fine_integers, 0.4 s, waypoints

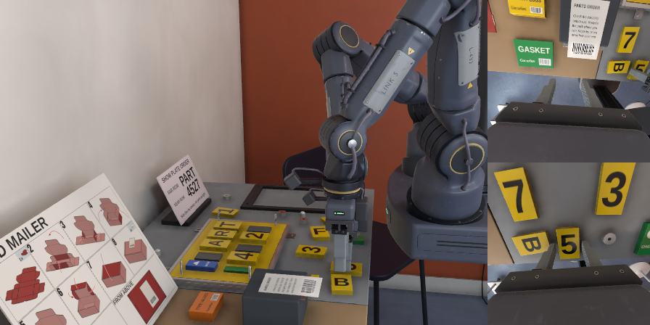R 265 151 829, 0 0 -100, 2 -100 0, 51. L 262 401 957, 0 0 -100, -1 -100 0, 51. Base. Camera 202 1341 1413, 23 -93 -28, -97 -23 -4
26498,15067,82891,31412,360,-2,5096,26213,40108,95671,-31414,84,27,5096,0,0,0

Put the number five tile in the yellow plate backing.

26550,14974,81577,31443,417,16,1096,26284,40080,95670,-31435,79,34,5096,14,-11,-1
